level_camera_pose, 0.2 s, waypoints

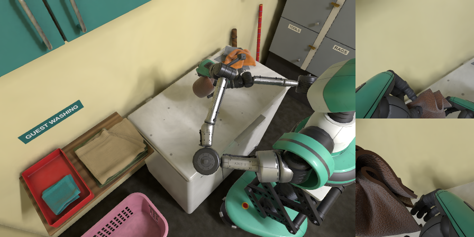R 107 903 770, -73 31 -61, -65 -2 76, 40, tips 15 20 124, 21 74 126, 4 76 125, -13 76 122, -27 78 109. L 112 760 755, 6 96 29, 59 20 -78, 0, tips 16 -40 122, 16 -60 124, 7 -45 63, -10 -43 56, -22 -42 51. Base. Camera 1906, -3 83 56, 100 4 0
R527726443427531439435498576040t500500500i500500500m500500500r500500500l500500500 L528690439506596529559520422000t500500500i500500500m500500500r500500500l500500500 B500500500

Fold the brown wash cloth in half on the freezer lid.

R527726443427531439435498576027t501512498i500493499m500496499r500496500l500497500 L528690439505596528559520422000t505465480i508539477m500501501
